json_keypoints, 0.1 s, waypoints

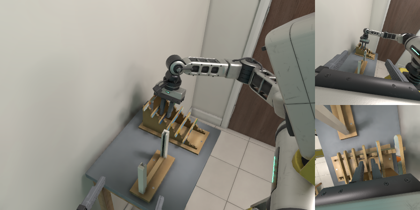R 473 -271 959, 3 26 -96, 99 -11 0, 21. L 380 201 1224, 12 -97 -23, -99 -11 -8, 110. Base. Camera 259 393 1685, 25 -67 -70, -92 -38 3
{"right": {"points": [469.2, -302.1, 1075.2, 452.5, -268.4, 959.4, 493.4, -272.9, 959.5]}, "left": {"points": [365.9, 317.1, 1251.3, 315.9, 194.3, 1219.2, 444.8, 208.0, 1229.2]}, "base": [0.0, 0.0, 0.000]}

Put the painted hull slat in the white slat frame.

{"right": {"points": [468.5, -303.8, 1075.8, 462.4, -269.6, 960.5, 482.3, -271.7, 960.5]}, "left": {"points": [366.0, 316.9, 1251.5, 316.0, 194.0, 1219.4, 444.9, 207.7, 1229.4]}, "base": [-0.3, 0.0, 0.000]}
